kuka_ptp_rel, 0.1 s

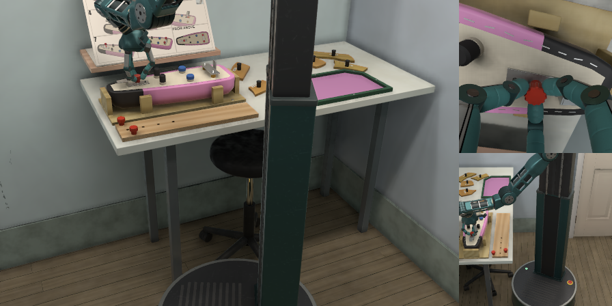R joints 48 37 52 -34 -111 -61, 342 -381 913, 1 0 -100, 99 11 1, 18, tips 0 -17 151, 15 9 151, -15 9 151. Torso joints 795. Base. Camera 8 1238 1549, 2 -87 -49, -100 -2 1

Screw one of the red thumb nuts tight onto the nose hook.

PTP_REL {A1 -0.10, A2 0.12, A3 -0.35, A4 -0.31, A5 0.29, A6 -0.59}
GRIP(16.6)
SET_thumb({thumb_x 0.0, thumb_y -4.8, thumb_z 1.7})
SET_index({index_x 5.5, index_y 3.0, index_z 2.5})
SET_middle({middle_x -5.5, middle_y 3.0, middle_z 2.5})
